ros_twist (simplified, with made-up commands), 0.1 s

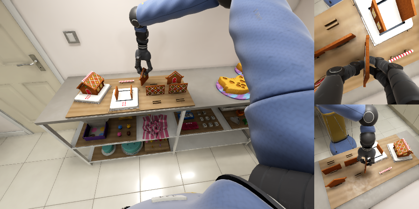R 920 -133 152, 3 4 -100, 61 79 4, 3, tips 0 -15 176, 15 10 178, -15 10 178. Base. Camera 136 -25 614, 68 -18 -72, -26 -97 0

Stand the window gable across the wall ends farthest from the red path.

twist: {linear: {x: -0.005, y: 0.044, z: 0.005}, angular: {x: 0.00, y: 0.01, z: 0.68}}
gripper: {position: 0.000}
thumb: {thumb_x: 0.000, thumb_y: 0.000, thumb_z: 0.000}
index: {index_x: 0.000, index_y: 0.000, index_z: 0.000}
middle: {middle_x: 0.000, middle_y: 0.000, middle_z: 0.000}
cmd_vel: {linear: {x: 0.000, y: 0.000}, angular: {z: 0.00}}
